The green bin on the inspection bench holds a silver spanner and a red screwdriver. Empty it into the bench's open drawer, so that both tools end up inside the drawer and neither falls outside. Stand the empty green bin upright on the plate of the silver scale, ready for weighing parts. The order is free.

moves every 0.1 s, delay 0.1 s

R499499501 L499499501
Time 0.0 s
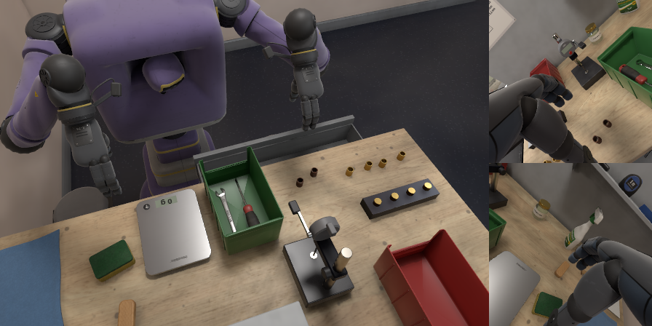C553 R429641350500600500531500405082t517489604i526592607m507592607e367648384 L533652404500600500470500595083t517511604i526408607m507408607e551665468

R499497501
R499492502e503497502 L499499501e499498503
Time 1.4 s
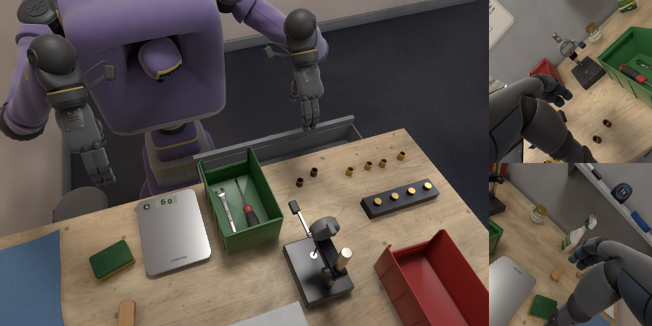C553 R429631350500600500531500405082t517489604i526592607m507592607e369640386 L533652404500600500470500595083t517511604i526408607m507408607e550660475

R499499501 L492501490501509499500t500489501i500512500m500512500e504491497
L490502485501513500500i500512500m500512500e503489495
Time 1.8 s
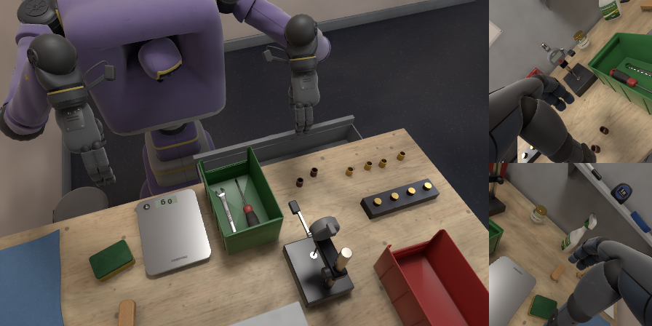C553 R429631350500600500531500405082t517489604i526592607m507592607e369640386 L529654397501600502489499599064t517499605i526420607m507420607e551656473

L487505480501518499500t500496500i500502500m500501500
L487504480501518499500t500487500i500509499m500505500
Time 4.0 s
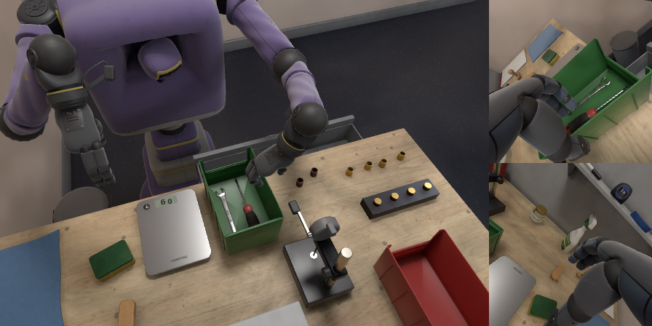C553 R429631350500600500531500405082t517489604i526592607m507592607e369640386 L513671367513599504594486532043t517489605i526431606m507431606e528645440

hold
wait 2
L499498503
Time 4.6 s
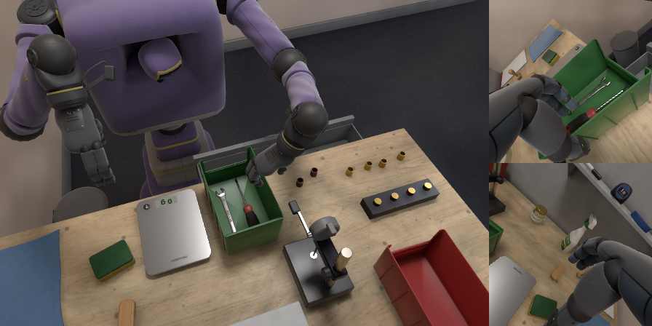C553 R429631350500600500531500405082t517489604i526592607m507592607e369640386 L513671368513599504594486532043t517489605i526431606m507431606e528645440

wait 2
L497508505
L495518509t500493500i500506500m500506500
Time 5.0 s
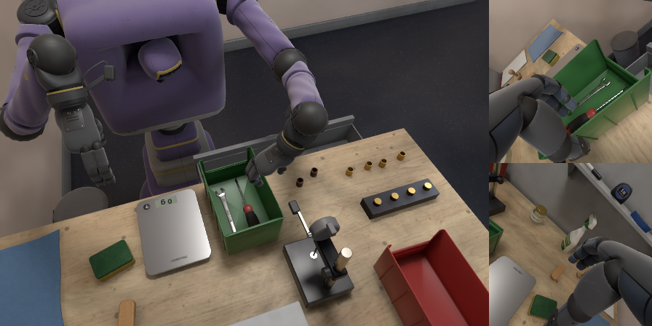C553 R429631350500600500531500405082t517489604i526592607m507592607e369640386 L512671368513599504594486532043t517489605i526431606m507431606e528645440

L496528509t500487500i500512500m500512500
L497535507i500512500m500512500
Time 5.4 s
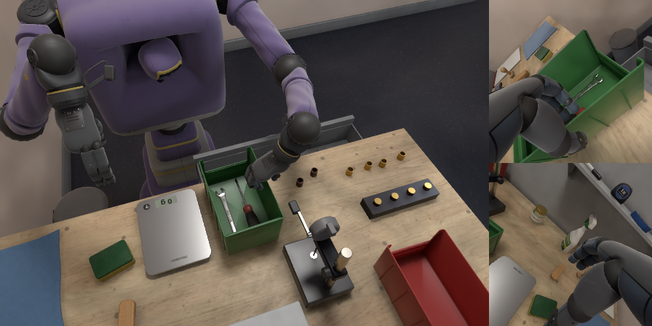C553 R429631350500600500531500405082t517489604i526592607m507592607e369640386 L511685371513599504594486532021t517478605i526441606m507441606e529655445

L499527502t500498500i500503500m500503500
L499522501
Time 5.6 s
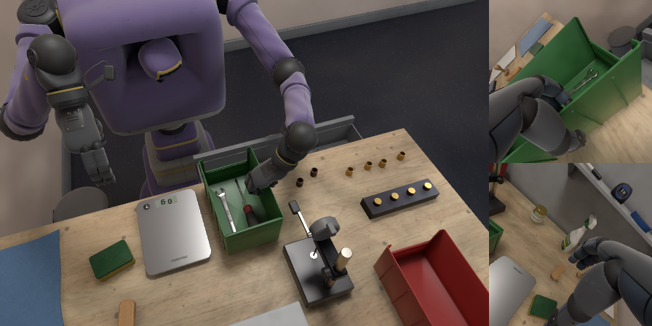C553 R429631350500600500531500405082t517489604i526592607m507592607e369640386 L511691371513599504594486532023t517478605i526440606m507440606e529657445

L499517501t500498500i500503500m500501500
L499512501t501486495i500510496m500505498
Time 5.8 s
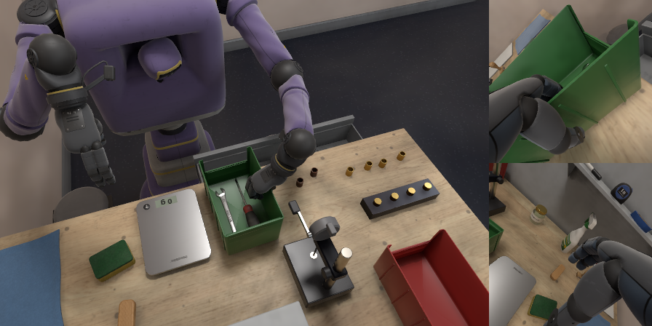C553 R429631350500600500531500405082t517489604i526592607m507592607e369640386 L511696371513599504594486532016t517475605i526444606m507444606e528659446

L500508502t500497499i500503499m500501499
L500506502t500492498i500507498m500503499
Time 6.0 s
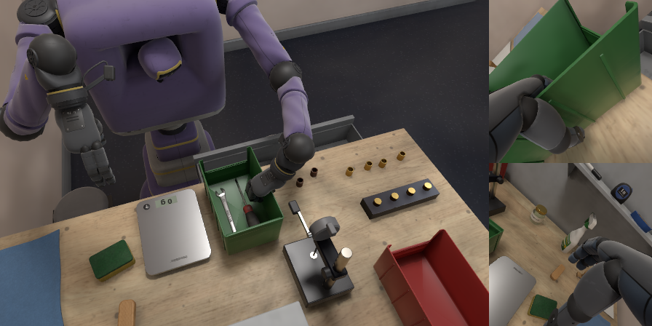C553 R429631350500600500531500405082t517489604i526592607m507592607e369640386 L510699371513599504594486532011t517472604i526446606m507446606e527660446

L500506503t499509503i500496502m500496502
L501506503t499509503
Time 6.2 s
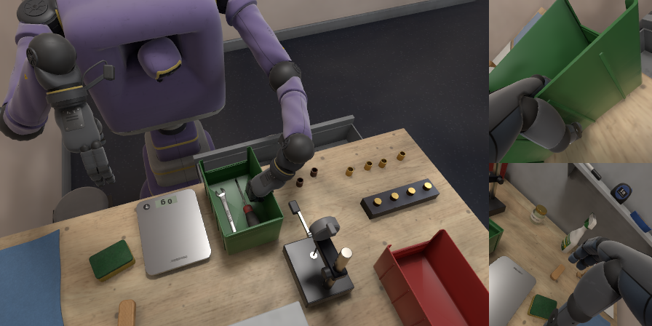C553 R429631350500600500531500405082t517489604i526592607m507592607e369640386 L510699371513599503594487532004t517468603i526449605m507449605e527660446

Lt499511503
hold
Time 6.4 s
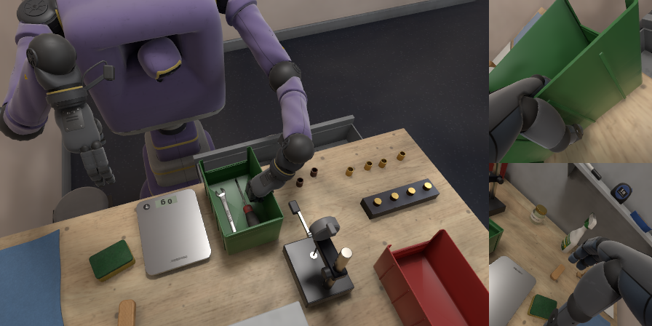C553 R429631350500600500531500405082t517489604i526592607m507592607e369640386 L510699371513599503594487532011t517473605i526446606m507446606e527660446

Lt500500501i500505500m500505500
Lt500496499i500505500m500505500
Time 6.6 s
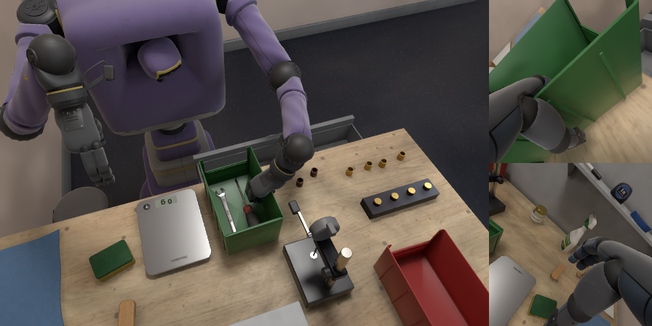C553 R429631350500600500531500405082t517489604i526592607m507592607e369640386 L510699371513599503594487532018t516478606i526445606m507445606e527660446

Li500505500m500505500
Li500505500m500505500
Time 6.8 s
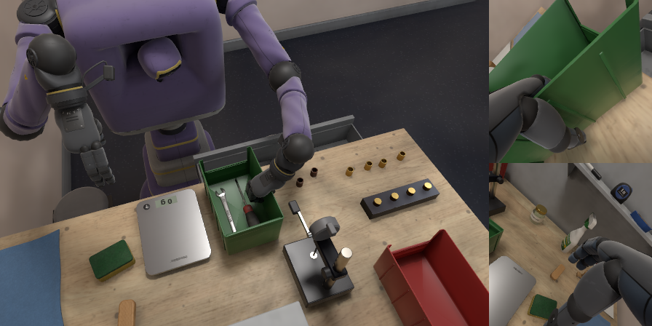C553 R429631350500600500531500405082t517489604i526592607m507592607e369640386 L510699370513599503594487532014t516477607i526448606m507448606e527660446

Li500505500m500505500
Li500505500m500505500
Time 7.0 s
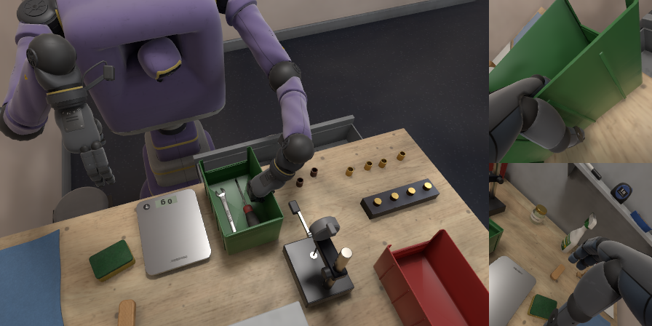C553 R429631350500600500531500405082t517489604i526592607m507592607e369640386 L510699370513599503594487532009t516474606i526450607m507450607e527660446

Lt501494499i500503498m500502499
Lt502483495i500510494m500505497
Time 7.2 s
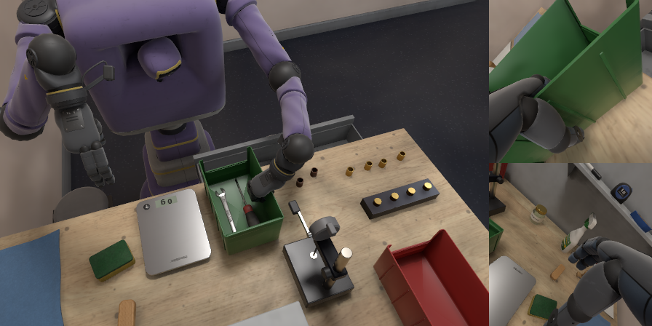C553 R429631350500600500531500405082t517489604i526592607m507592607e369640386 L510699370513599503594487532006t516474605i526452607m507452607e527660446

Lt503474489i500516490m500508495
Lt503477490i500518489m500510495
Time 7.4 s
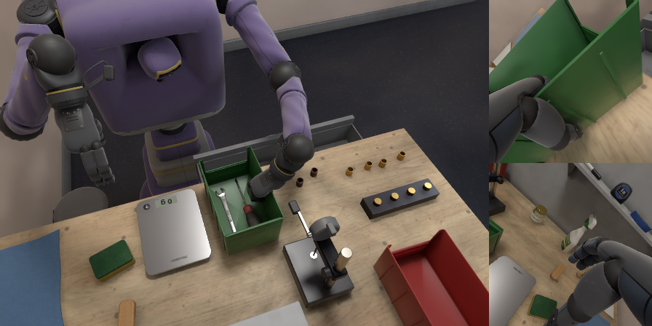C553 R429631350500600500531500405082t517489604i526592607m507592607e369640386 L510699370513599503594487532000t517468604i526453606m507453606e527660446

Lt502479490i500519489m500511495
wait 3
L502501503
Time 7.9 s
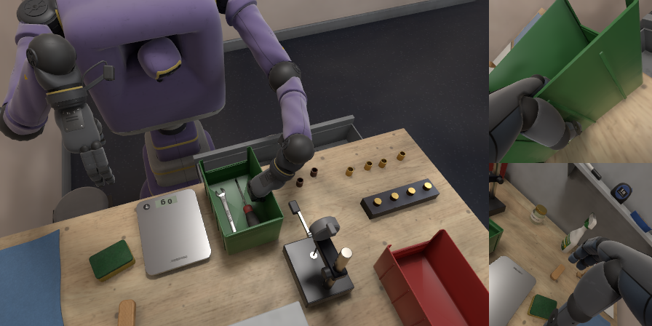C553 R429631350500600500531500405082t517489604i526592607m507592607e369640386 L510699370512599503594487532000t517467604i526454606m507454606e527660446

L501497504
L500491506
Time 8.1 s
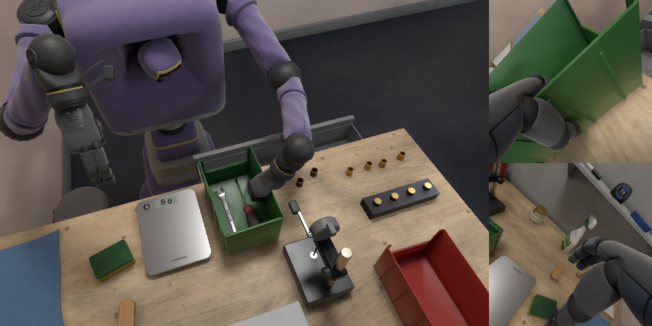C553 R429631350500600500531500405082t517489604i526592607m507592607e369640386 L510699371513599504594487532000t517467604i526453606m507453606e527660446

L499486508
L496480513
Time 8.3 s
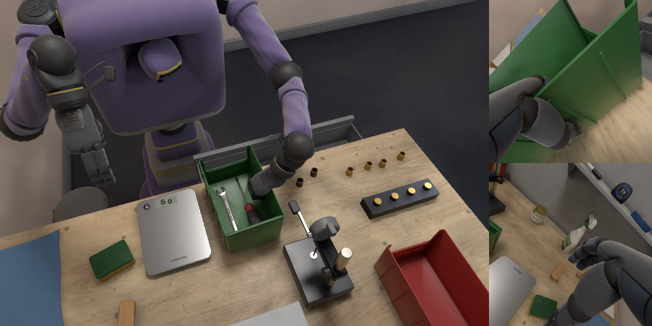C553 R429631350500600500531500405082t517489604i526592607m507592607e369640386 L510698372513599504594486532000t517468604i526455606m507455606e528660447

L492476518500500500500
L491475522t502476489i500516490m500508496
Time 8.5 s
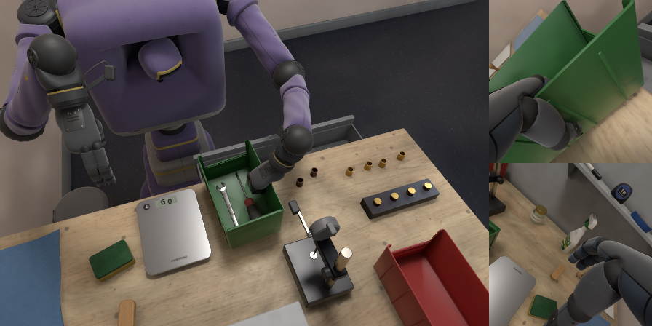C553 R429631350500600500531500405082t517489604i526592607m507592607e370640386 L510694375514599504593485532000t517469605i526456605m507456605e530661448

L492479523
R499499501 L493484520
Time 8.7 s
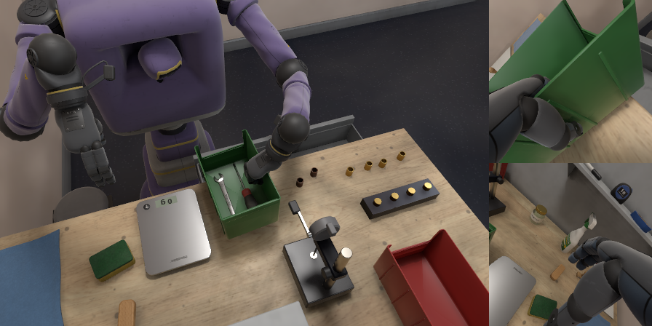C553 R429631350500600500531500405082t517489604i526592607m507592607e369640386 L508689380514599504593485532000t517469605i526456605m507456605e532661451

L494489516e508500509
L496493509
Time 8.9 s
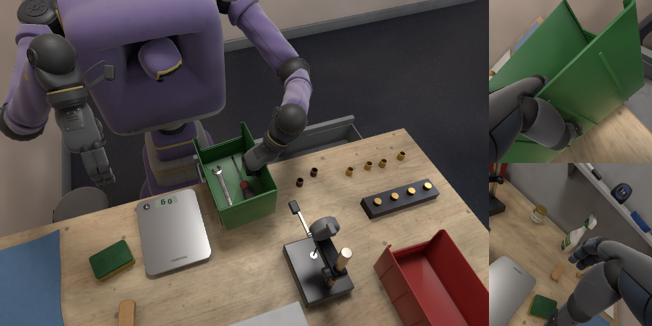C553 R429631350500600500531500405082t517489604i526592607m507592607e369640386 L506687384514599505593485532000t517469605i526456605m507456605e535662454

hold
hold
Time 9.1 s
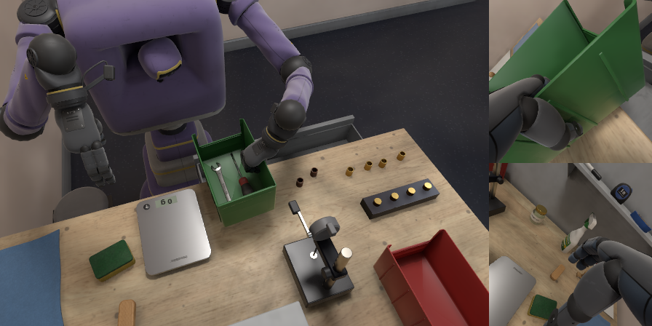C553 R429631350500600500531500405082t517489604i526592607m507592607e369640386 L506686385514599505593485532000t517469605i526456605m507456605e536662456

hold
hold
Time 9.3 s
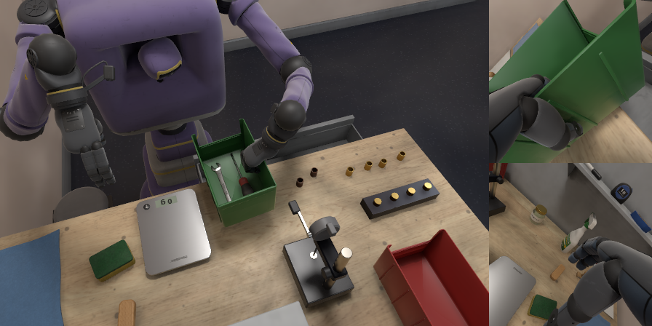C553 R429631350500600500531500405082t517489604i526592607m507592607e369640386 L506686385514599505593485532000t517469605i526456605m507456605e536662456

L499497501499500502500
R498499502 L500494502499502500500
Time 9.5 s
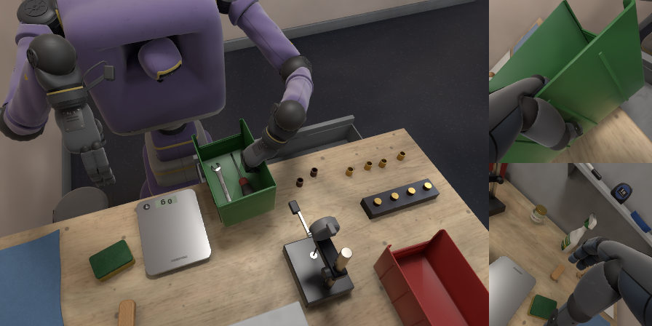C553 R429631350500600500531500405082t517489604i526592607m507592607e369640386 L506686385514599505593485532000t517469605i526456605m507456605e536662456

R495499502 L501490504500505498500
R490499502e490499499 L502485505501509495500
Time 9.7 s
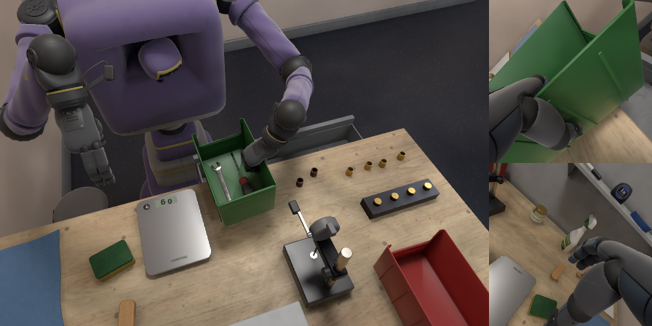C553 R429631350500600500531500405082t517489604i526592607m507592607e369640386 L506685386516599504594483529000t517469605i526456605m507456605e536661455

R484499503e484498499 L503482506501513493500
R479498503e480499500 L503480505500515492500e502482489
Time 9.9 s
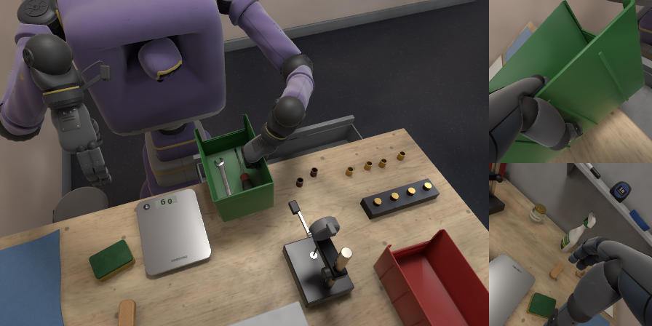C553 R427631350500600500531500405082t517489604i526592607m507592607e367640386 L507682387521598504595479522000t517469605i526456605m507456605e536660454

R476499504e477500500 L503481505499516491500e506476491
R473499504e472498501 L504483504499516491500e508473493
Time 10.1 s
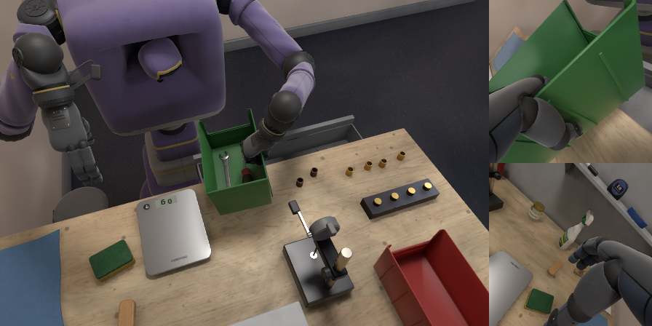C553 R420631351500600500531500405082t517489604i526592607m507592607e360640386 L509678388530595500595470508000t517469605i526456605m507456605e538653451

R470498504e465494503 L505484503498515492500e506476494
R468498505e461490505 L504484502497515492500e505477496
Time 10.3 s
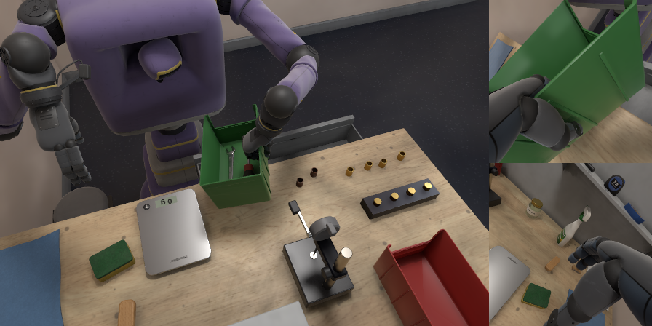C553 R416631351500600500531500405082t517489604i526592607m507592607e356640386 L510675388535594497594465499000t517469605i526456605m507456605e539650451

R468499505e459489507 L503485502496516492500e504481496
R468499505e459487510 L503486501495516492500e503483496
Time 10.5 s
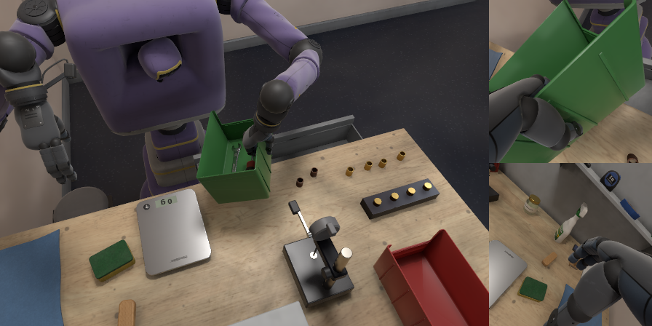C553 R407631352500600500531500405082t517489604i526592607m507592607e343636388 L511672388542590487589456487000t517469605i526456605m507456605e541643450

R469499505e461487512 L503488501495515492500e504483499
R470498505e464487514 L503488501495515492500e503485499
